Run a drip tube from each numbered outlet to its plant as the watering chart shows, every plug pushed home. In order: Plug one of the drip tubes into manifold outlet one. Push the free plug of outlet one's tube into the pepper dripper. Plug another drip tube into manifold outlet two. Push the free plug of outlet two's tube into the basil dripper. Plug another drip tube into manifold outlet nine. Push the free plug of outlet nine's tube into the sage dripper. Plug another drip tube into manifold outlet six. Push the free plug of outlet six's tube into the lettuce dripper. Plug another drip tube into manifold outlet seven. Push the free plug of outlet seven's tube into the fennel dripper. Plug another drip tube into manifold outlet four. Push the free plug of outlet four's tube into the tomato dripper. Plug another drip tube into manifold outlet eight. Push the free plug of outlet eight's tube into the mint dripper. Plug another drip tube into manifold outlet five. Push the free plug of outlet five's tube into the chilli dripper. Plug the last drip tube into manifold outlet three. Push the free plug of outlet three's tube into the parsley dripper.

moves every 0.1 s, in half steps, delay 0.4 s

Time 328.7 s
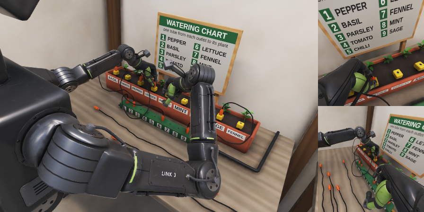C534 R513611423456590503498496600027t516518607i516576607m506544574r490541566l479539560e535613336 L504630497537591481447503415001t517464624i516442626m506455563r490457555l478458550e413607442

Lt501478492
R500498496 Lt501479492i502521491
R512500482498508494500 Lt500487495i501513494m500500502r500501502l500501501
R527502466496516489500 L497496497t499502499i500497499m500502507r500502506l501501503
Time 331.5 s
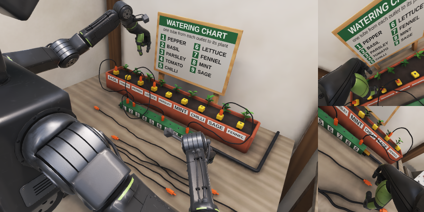C534 R548658385500600499559501580027t516518607i516576607m506544574r490541566l479539560e532618290 L489592506512599496446503416023t515479624i515427625m506456575r490460566l478461559e415581449

R512518508
R517526511500498500500
R516530509t500502500i500495500
R511530506i500495500
R505526502499498498500t499496500i500495500
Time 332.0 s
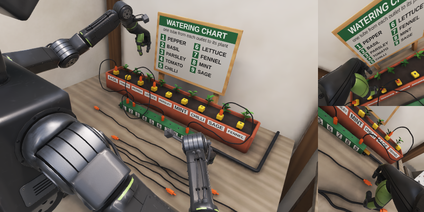C534 R549660386500600499559501580022t517521607i517572607m506544574r490541566l479539560e531619291 L489592506512599496446503416023t515479624i515427625m506456575r490460566l478461559e415581449

R500520500i500495500
R498514501i501495500
R497506499i501495500
Ri501495500
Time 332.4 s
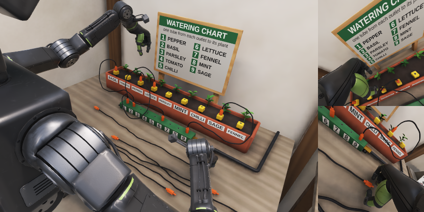C534 R552667387500600498558501581018t517523607i517567608m506544574r490541566l479539560e530621292 L489592506512599496446503416023t515479624i515427625m506456575r490460566l478461559e415581449

Ri500496501
Ri500496501
Ri500496501
Ri500495500
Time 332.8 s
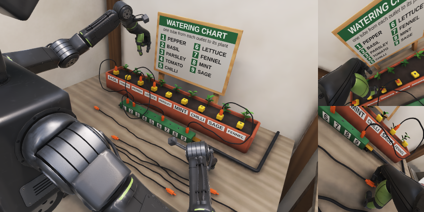C534 R552669388500600498558501582019t516519606i518561607m506544574r490541566l479539560e530622292 L489592506512599496446503416023t515479624i515427625m506456575r490460566l478461559e415581449

Ri500495500
Ri500495500
Rt500501500i500499500
Rt501505499i501498498m500500499r500500499l500501499
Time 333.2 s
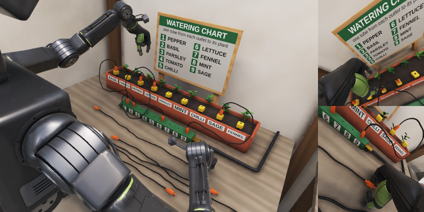C534 R552668388500600499558501582016t516519607i518557608m506544574r490541566l479539560e530622292 L489592506512599496446503416023t515479624i515427625m506456575r490460566l478461559e415581449

Rt501508498i501495497m500500497r500500497l500500497
Rt501509498i501494497l501500497
Ri501494498m500500497r500500497l501500497
Rt500506499i501493498m500500497r500500497l501501497
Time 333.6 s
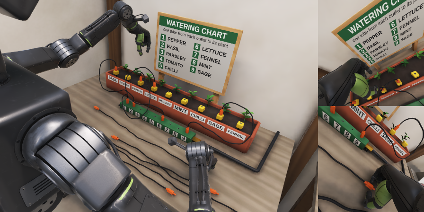C534 R552669388500600499558501582013t516520606i519554607m506544574r490541566l479539560e530622292 L489592506512599496446503416023t515479624i515427625m506456575r490460566l478461559e415581449

Ri501492497m500500497
Rm500500497r500500497l500500498
Rm500500497r500500497l500500498
hold
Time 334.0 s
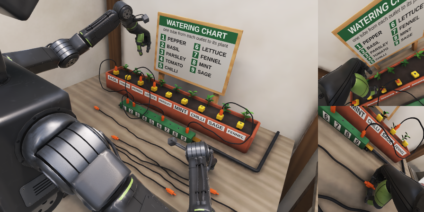C534 R552669387500600498558501582006t517527606i520552607m507544570r490541562l479539556e530622292 L489592506512599496446503416023t515479624i515427625m506456575r490460566l478461559e415581449

Rt501503497m500500497r500501497l500501498
hold
hold
Rt502503498i497492495m500501498r499501498l500501499
